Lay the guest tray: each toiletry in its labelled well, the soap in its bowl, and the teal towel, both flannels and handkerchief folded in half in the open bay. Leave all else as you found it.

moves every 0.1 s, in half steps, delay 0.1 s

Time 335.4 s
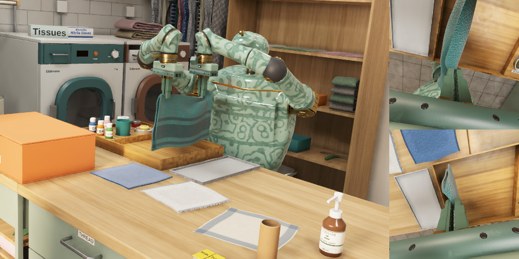C513 R479578700500600500426500568004e458546762 L513578736500600500426499567004e579544709

B483453499
B483455499
B484457500
B485459500
R502498498498500502500 B486461500
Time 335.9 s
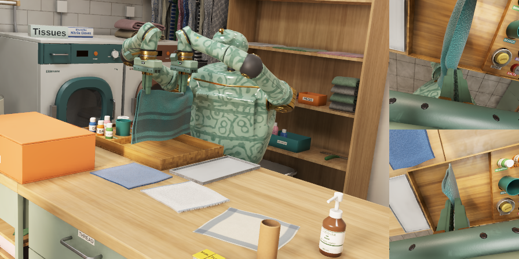C513 R460578717500600500426500568004e439546780 L494578754500600500426500567004e560544727

B487464499
B488467499
B489470500
B490473500
B492476500
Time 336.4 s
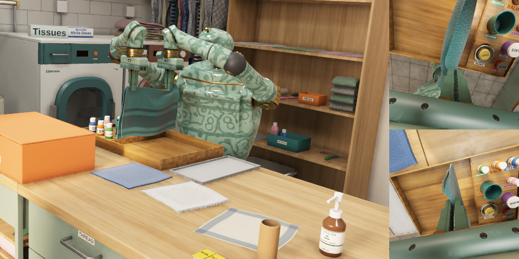C513 R446578730500600500426500568004e424546793 L480578766500600500426500568004e545544740

B493479500
B494483500
B495487500
B496490500
B498494500
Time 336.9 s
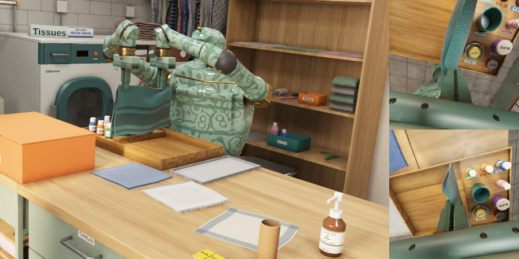C513 R439578736499600500426500568004e415546800 L472578773500600500426500568004e537544747

R500498500
hold
hold
hold
hold
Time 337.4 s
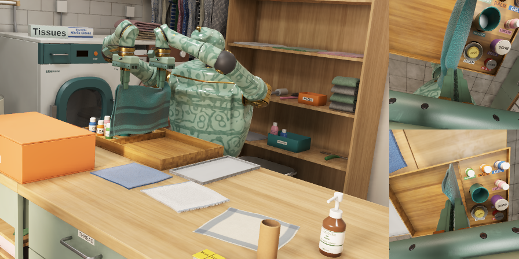C513 R438578737499600500426500568004e414546801 L472578773500600500426499568004e535544748

hold
hold
R502498502500500500500 L502498502500500500500
hold
R500498500
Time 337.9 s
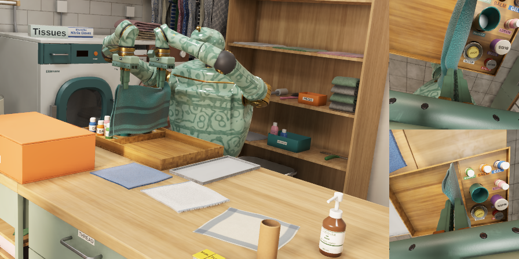C513 R438578737500600500427500568004e414546802 L472578773499600500426499568004e535544748

hold
hold
L500500502
hold
hold
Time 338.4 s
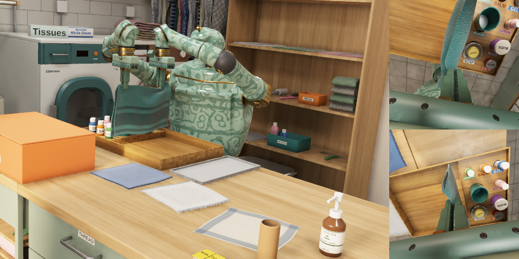C513 R438578737500600500427500568004e414546801 L471578773499600500426499568004e535544748

hold
hold
hold
hold
hold
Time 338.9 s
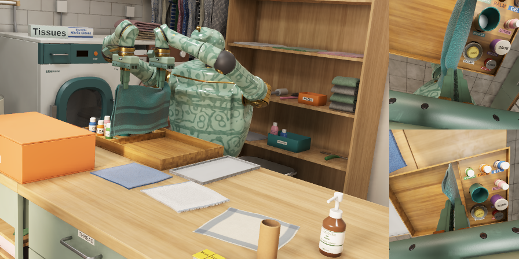C513 R438578737500600500426500568004e414546801 L471578773499600500426499568004e535544748

hold
R506506496 L508506496
R514514492 L516514492
R522524486 L524522486
R524528482 L528526482
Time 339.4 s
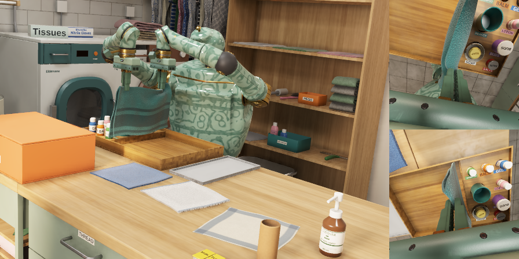C513 R440580736499600500426500568004e415547800 L473580772499600500426499568004e537545747

R524530480 L528528480
R524530480 L526530482500500498500
R524530480 L524530482
R524530480 L524530482e518528474
R524532480 L524530482
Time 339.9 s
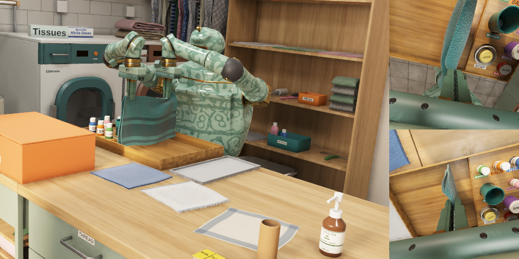C513 R446588731499600500426500568004e417552795 L480588767500600500426500568004e543550739

R522532480 L524532482
R520532480 L522532482
R520532480 L522532482
R522532480 L522532482
R522532480 L522532482
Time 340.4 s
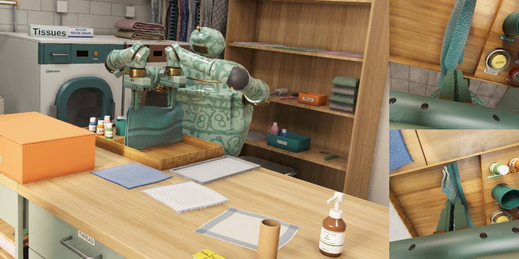C513 R452597725500600500426500568004e420557789 L486597762500600500426500568004e548557733

R522532480 L522532480e524532480
R522532480 L522532482e520536482
R520532480 L524532480
R520530480 L524530482
R522530480 L524530482
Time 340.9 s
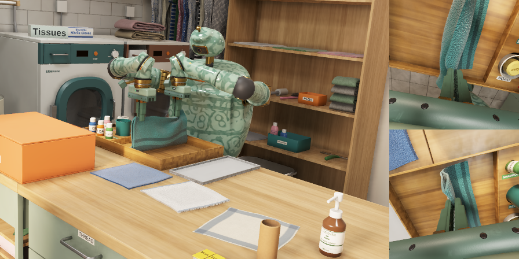C513 R458606720500600500426500568004e425562784 L492606756500600500426500567004e554566728

R522530480 L522530482
R524532480 L522530480
R522530478 L524532480
R524530478 L524530480
R524530478e526526480 L524530480e528538490
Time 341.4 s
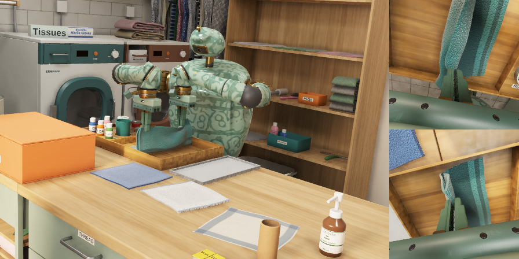C513 R464614715500600500426500568004e430567779 L497614751500600500426500567004e561573725

R522530478 L524530480
R524530480 L524530478
R524528478 L524528478500500500500
R524528478 L526528480
R524530478 L526528480
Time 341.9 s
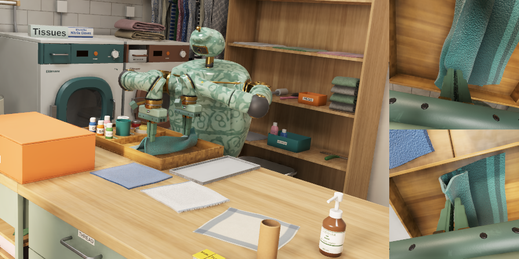C513 R470623709500600500426500568004e438573774 L504622745500600500426500568004e569582723

R524530478 L524528480
R524528478 L524530480
R524526478 L524528480
R520522482 L520522482e526530502
R514516488 L516514488
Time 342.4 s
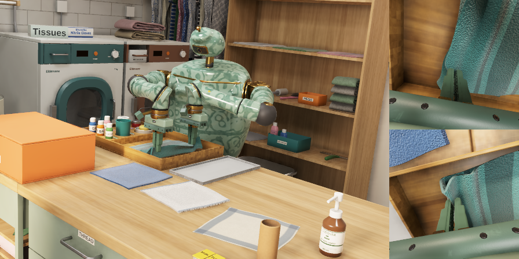C513 R477631703500600500426500568004e448577770 L510630739500600500426500567004e577589722

R506508492 L508508494500500500500
hold
R496504498500500500500
R496504498
hold
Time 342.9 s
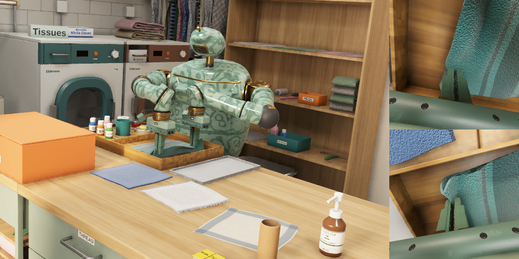C513 R478631702500600500426500568004e452578770 L512631738500600499426500568004e580592723

hold
hold
R494504500 L496504504 B500501500
R492504504 L494504506 B501503500
R488504508 L490504510 B502506500
R486506510 L488504512 B503508500
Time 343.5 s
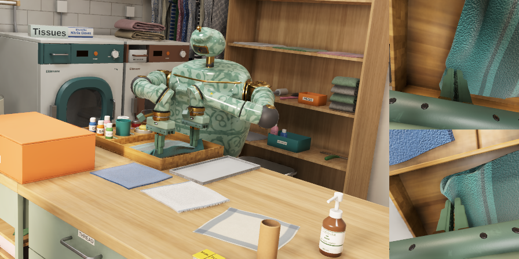C513 R478631702500600500426500568004e452578769 L512631738500600499426500568004e579591723

R482504512 L484504514 B504510500
R478504516 L482504518 B505512500
R476506516 L480504520 B505513500
R478506518 L478504522 B505514500
R476504522 L476504524 B506514500
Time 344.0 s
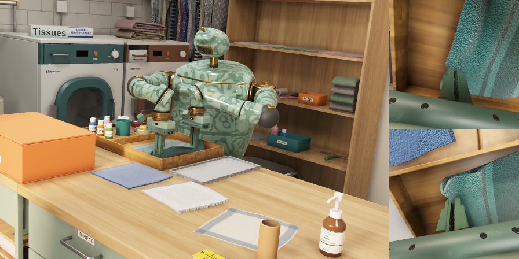C513 R478631702500600500426500568004e448578768 L512631738500600499426500567004e579590719

R472504522 L476504524 B506515500
R472506520 L476504522 B506515500
R474504520 L478502522e472506506 B505514500
R478506518e470512514 L480504522 B505513500
R478506516 L480504520 B504512500
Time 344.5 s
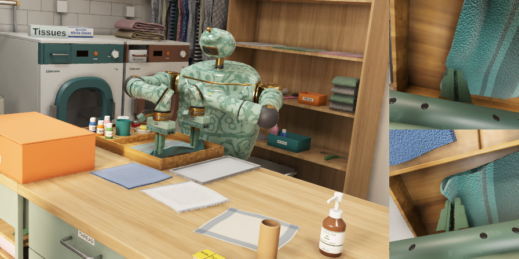C513 R478631702500600500426500568004e445578766 L512631738500600500426500567004e578590714

R480506514 L484504516 B504510500
R484504512 L488502514 B503508500
R486504510 L490502512 B502506500
R490504506 L492502508 B502504500
L496504506
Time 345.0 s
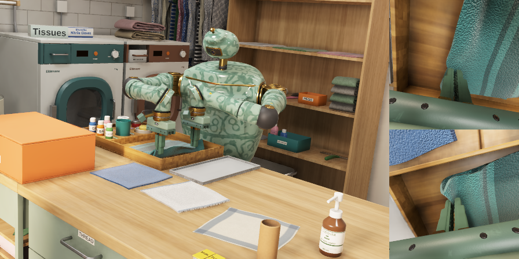C513 R479631702500600500426500568004e444579765 L512631738500600500426500567004e577590711

hold
hold
R496504502
hold
hold
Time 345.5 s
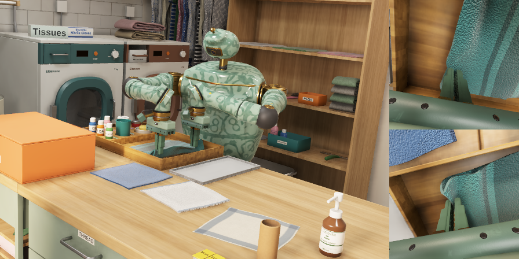C513 R478631702500600500426500568004e443579765 L512631738500600499426500567004e577590711

hold
R500500500500500500500 L500500500500500500500
R502500498 L502500498
R508504494 L508502496
R514506492 L516506492
R518508488 L522506490
R520510486 L524508488
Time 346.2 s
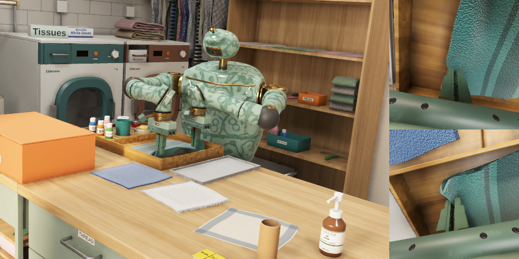C513 R480632701500600501426500568004e445579764 L513631737499600499426500567004e579590710

R520508484 L522510484
R520508482 L520514482500500498500
R520510480 L520514480
R518510482 L516512482
R514508484 L514510486
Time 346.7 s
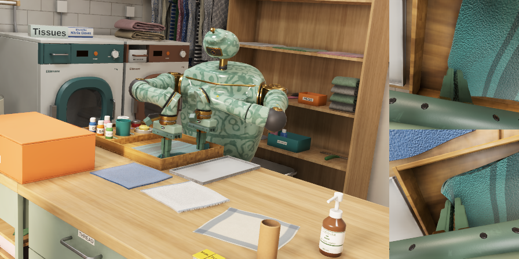C513 R485634697500600501426499568005e452580760 L519633733500600500426500567004e585591709

R508506490 L510508490
Le502508502
R502502496
hold
hold
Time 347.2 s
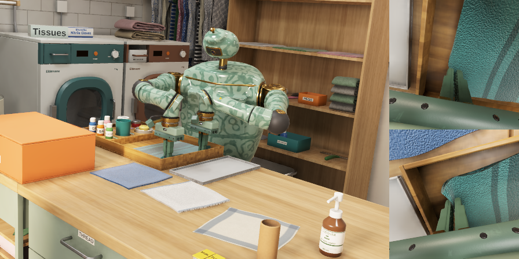C513 R487635695500600501426499568005e455580759 L520634731499600500426499567004e588593709

R502502498498498500525 L502502498500500498526
hold
R500500498
hold
L500500502
